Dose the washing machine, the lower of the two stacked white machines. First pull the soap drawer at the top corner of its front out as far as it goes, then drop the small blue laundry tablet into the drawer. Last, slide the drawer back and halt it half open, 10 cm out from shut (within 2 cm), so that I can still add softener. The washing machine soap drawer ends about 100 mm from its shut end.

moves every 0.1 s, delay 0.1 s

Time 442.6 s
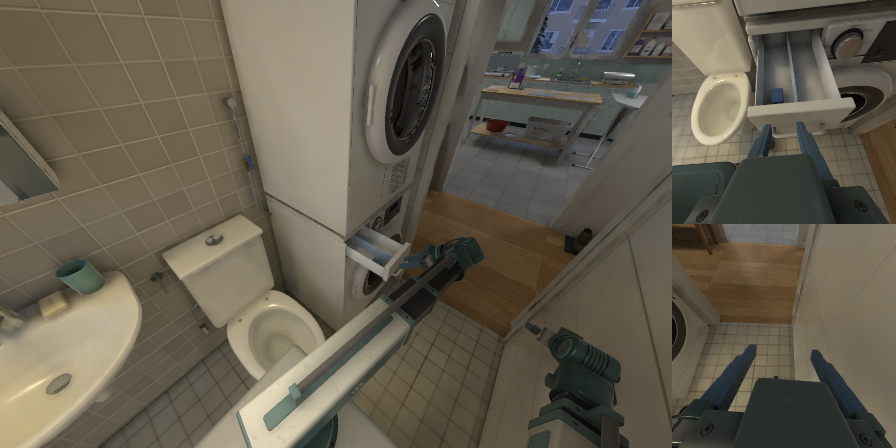C540 R649665320549571550571500430080e600620271 L563666389448572546566500575035e575620346

L499507500496500496500
hold
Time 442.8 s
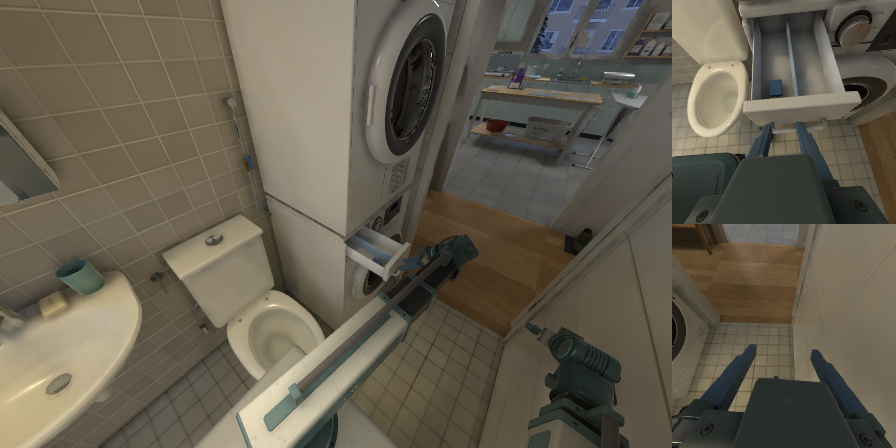C540 R649665320549571550571500430080e600620271 L563669389453578541566500575035e572620348

L499500499500500499500
hold
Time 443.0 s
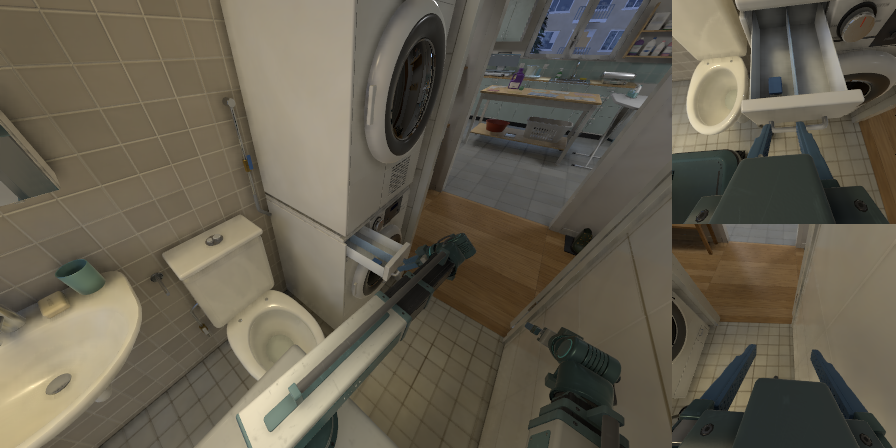C540 R649665320549571550571500430080e600620271 L563671389454580539566500575035e572620349

hold
hold
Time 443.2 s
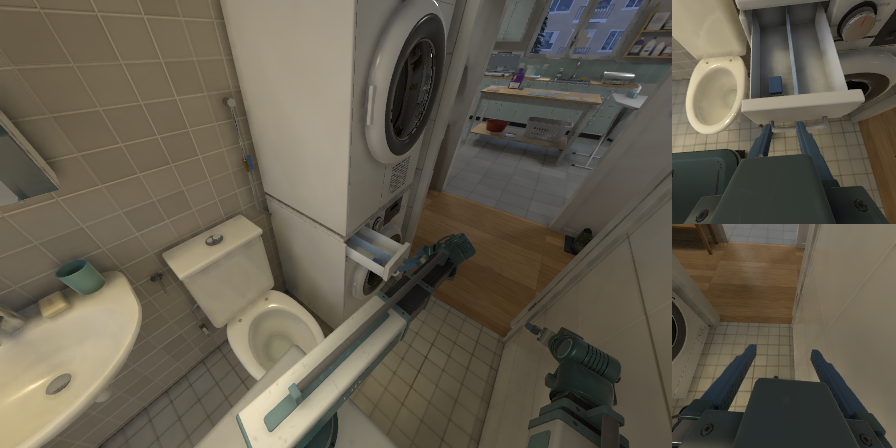C540 R649665320549571550571500430080e600620271 L563671389455580539566500575035e571620349

hold
hold
L499499500
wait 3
L496499503
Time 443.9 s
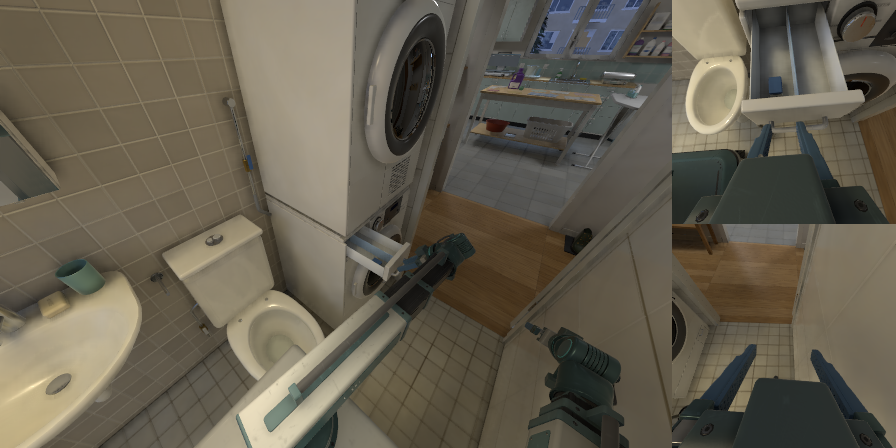C540 R649665320549571550571500430080e600620271 L563671389455580539566500575035e571620349

L491499507
L485499512
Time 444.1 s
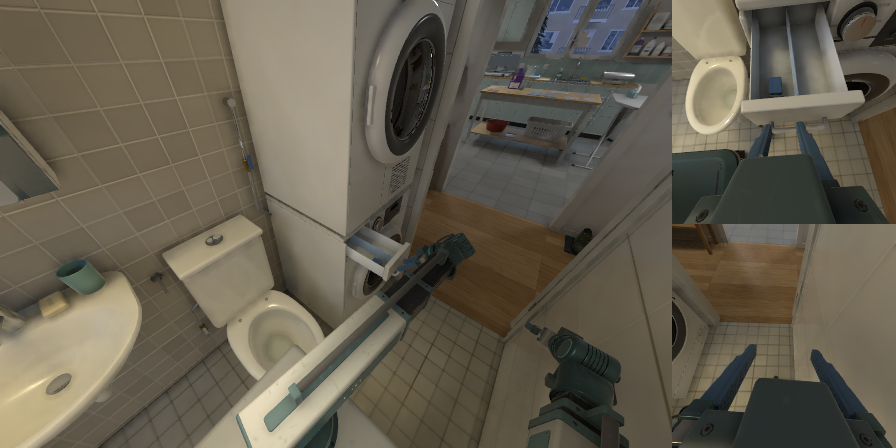C540 R649665320549571550571500430080e600620271 L562671389455580539566500575035e571620350

L479498516
L476498519
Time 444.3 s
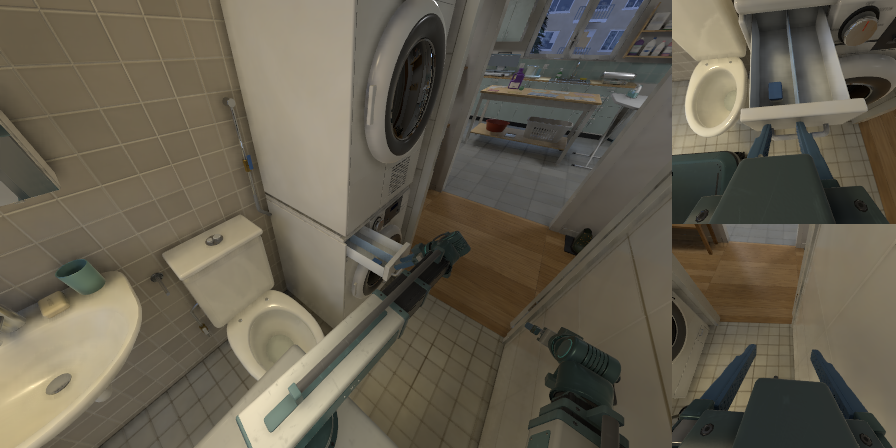C540 R649665320549571550571500430080e600620271 L559671392455580539566500576035e568620352

L475498520
L475498520
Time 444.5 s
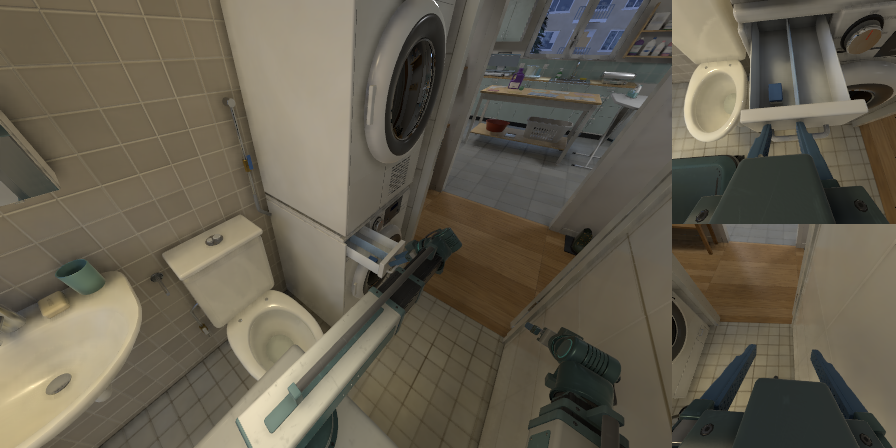C540 R649665320549571550571500430080e600620271 L554671396455580539566500575035e564620355

L476498519
L479498517
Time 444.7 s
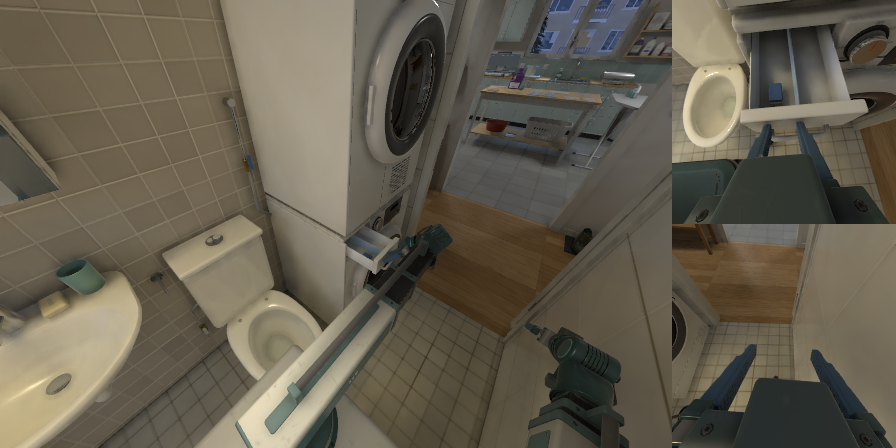C540 R649665320549571550571500430080e600620271 L549671401455580539566500575035e560620359

L483498513
L489498509
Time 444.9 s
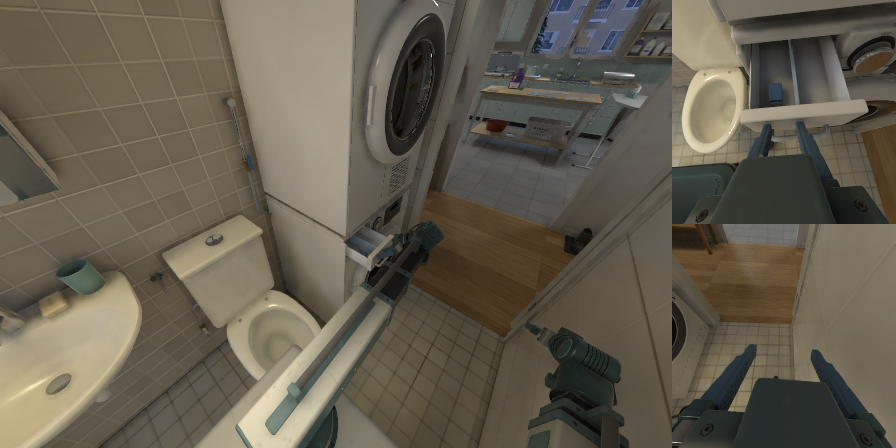C540 R649665320549571550571500430080e600620271 L544671405455580539566500575035e556620362

L493498506
L496498503
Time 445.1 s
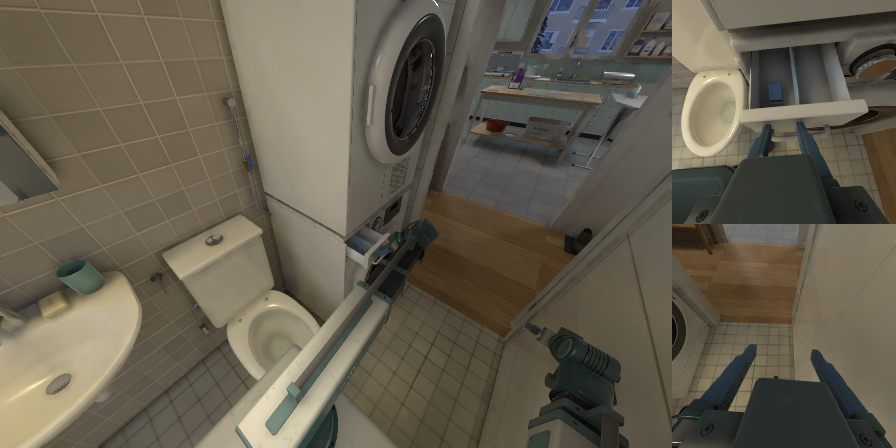C540 R649665320549571550571500430080e600620271 L542671407455580539566500575035e554620364

hold
hold
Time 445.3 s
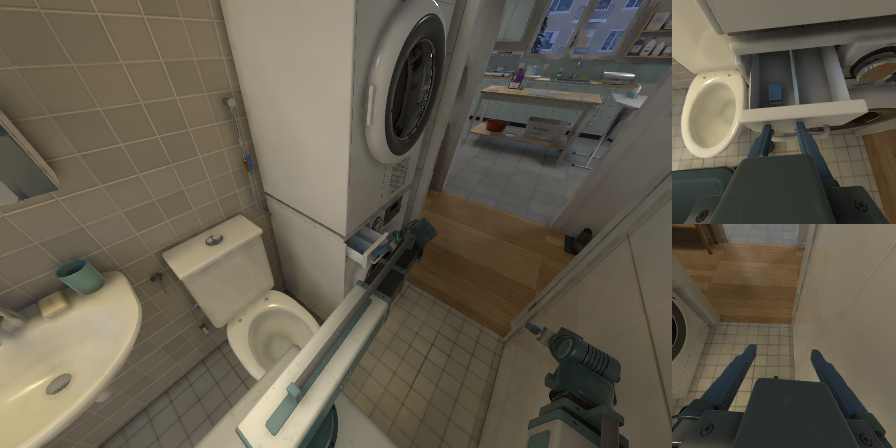C540 R649665320549571550571500430080e600620271 L541671408455580539566500575035e553620364

L505496495502500501500
L512492489504500503540
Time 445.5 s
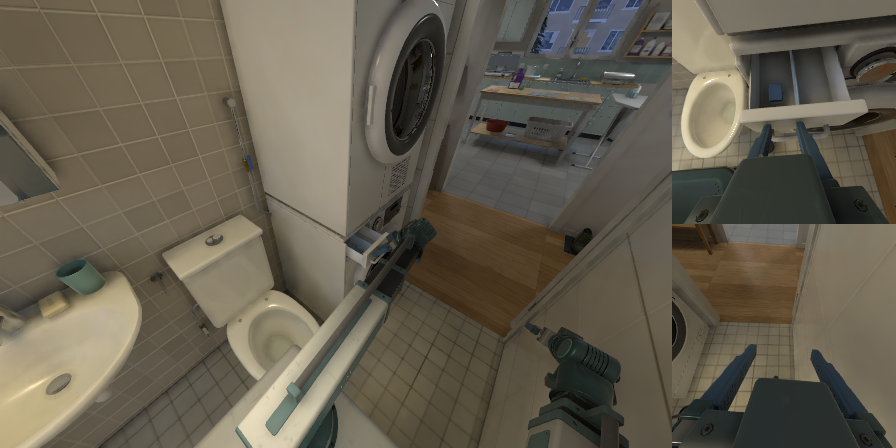C540 R649665320549571550571500430080e600620271 L541671408455580539566500575035e553620364

L521487480505501506540
L528484475507502508540
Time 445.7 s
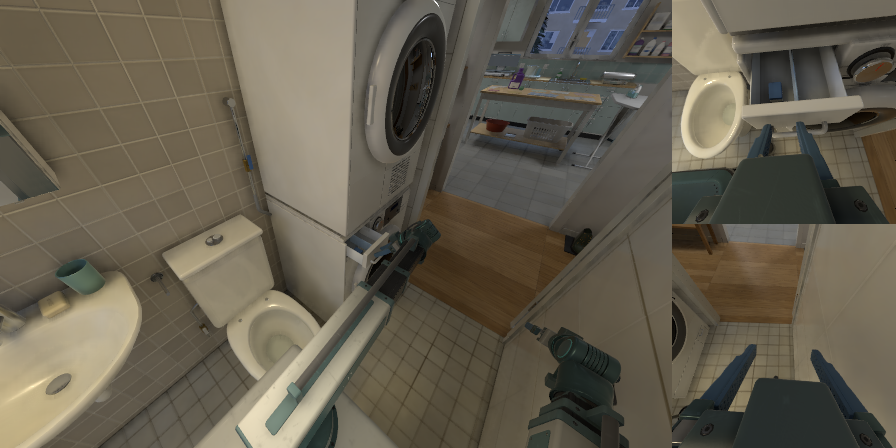C540 R649665320549571550571500430080e600620271 L544669406453578541566499575035e556620361

L530482474507502508540
L526483476507501508540
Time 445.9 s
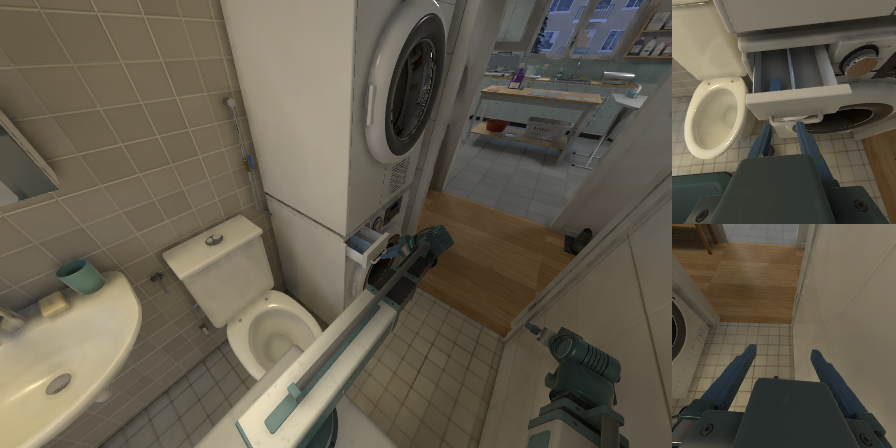C540 R649665320549571550571500430080e600620271 L548667402450574545567500575035e563620355

L519487483505501506537
L511492489503500503500
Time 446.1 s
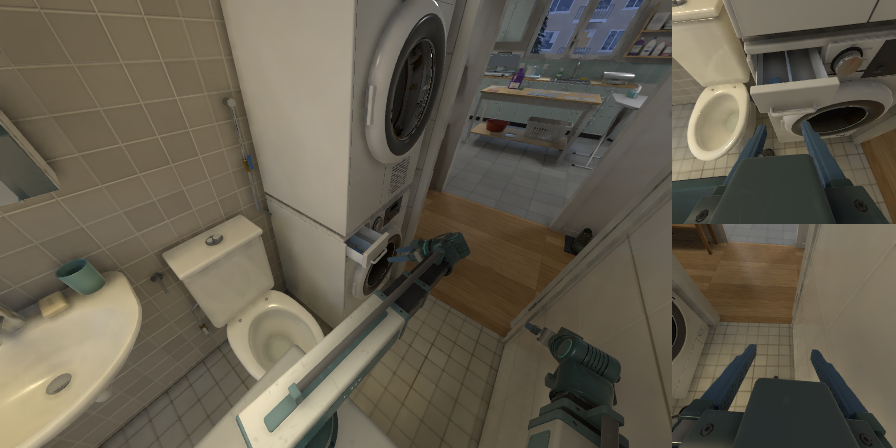C540 R649665320549571550571500430080e600620271 L556663395446567550568500574058e570620348

L504496495
L501498498500500501500
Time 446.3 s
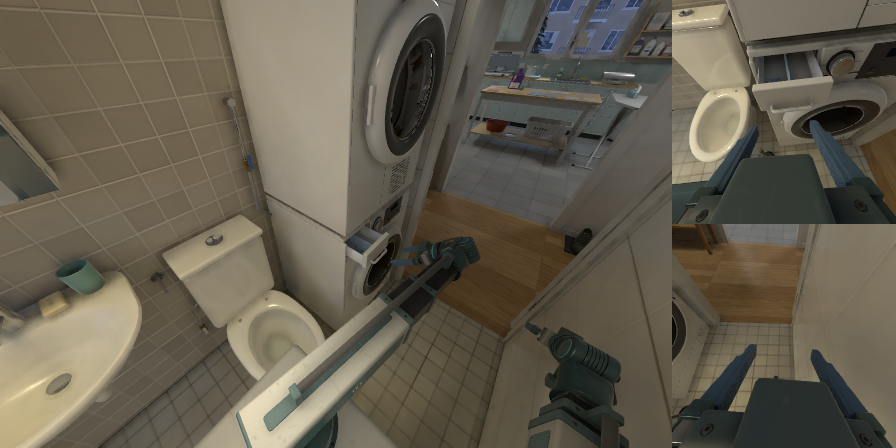C540 R649665320549571550571500430080e600620271 L559661393444565552568499573075e574620345

hold
hold
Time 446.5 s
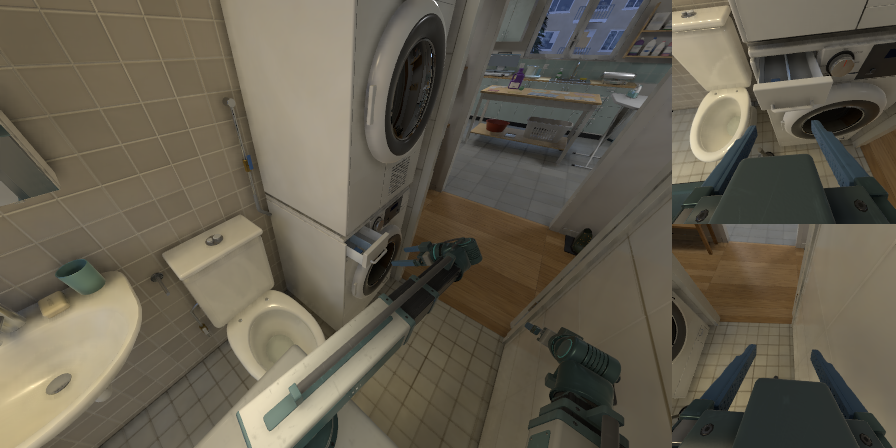C540 R649665320549571550571500430080e600620271 L559661392444564552568500574080e574620345

hold
hold
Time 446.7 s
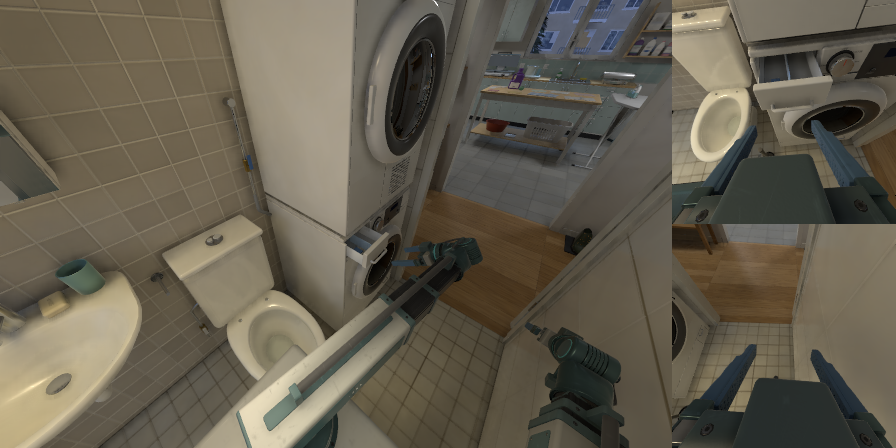C540 R649665320549571550571500430080e600620271 L559661392444564552568500573080e574620345

hold
hold
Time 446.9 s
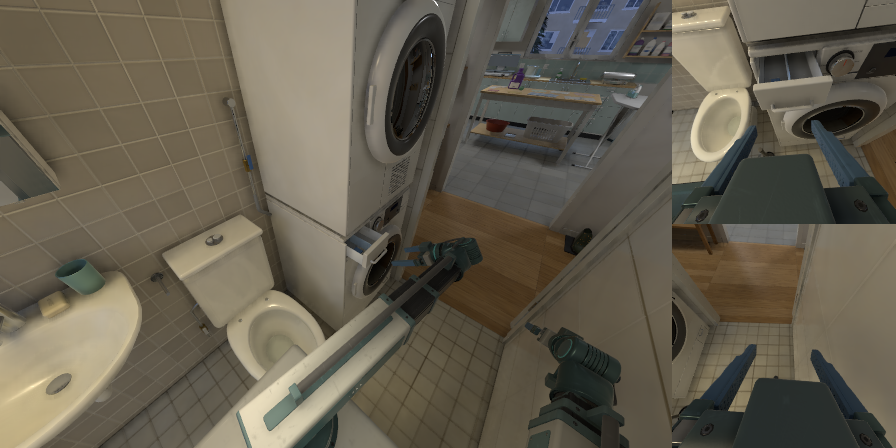C540 R649665320549571550571500430080e600620271 L559661392444564552568500573080e574620345

hold
hold
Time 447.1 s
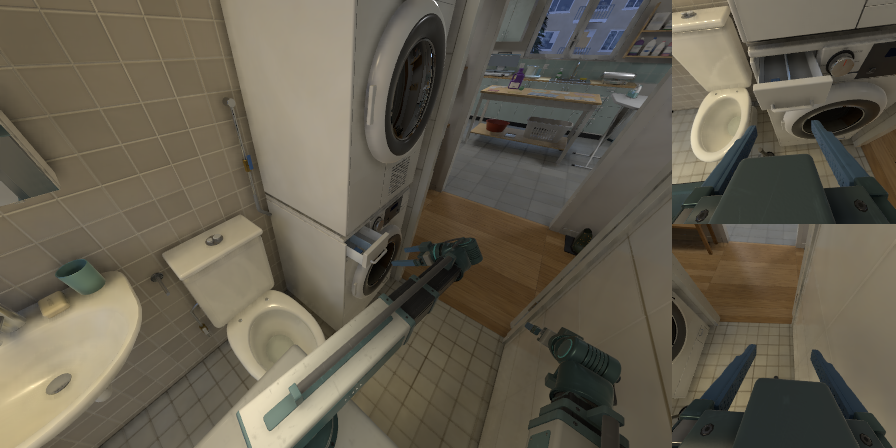C540 R649665320549571550571500430080e600620271 L559661392444564552568500573080e574620345

hold
hold
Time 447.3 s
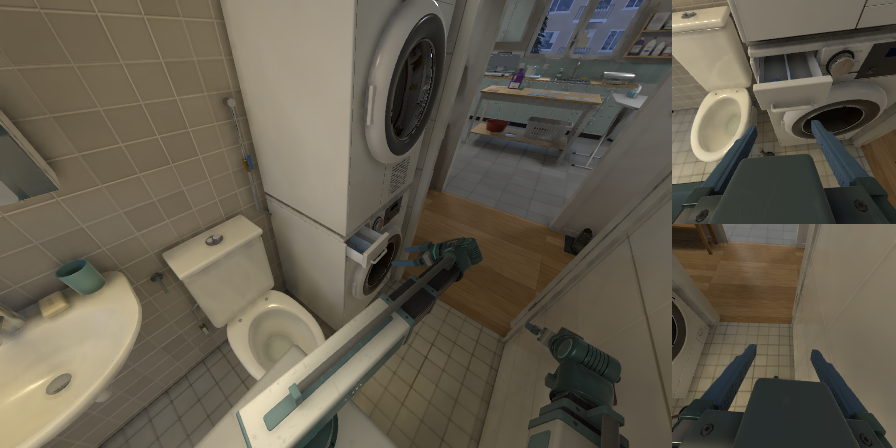C540 R649665320549571550571500430080e600620271 L559661392444564552568500573080e574620345

done
